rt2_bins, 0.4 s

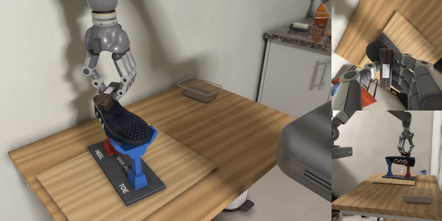R 592 291 244, 2 0 -100, -76 -65 -1, 28, tips 0 -28 176, 30 23 178, 0 23 177, -30 24 177. Base. Camera -90 613 588, 70 -52 -49, -60 -80 -1

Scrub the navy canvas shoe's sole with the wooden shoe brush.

0 209 120 122 129 133 128 233 128 128 128 128 128 128 128 128 128 128 128 128 128 128 128
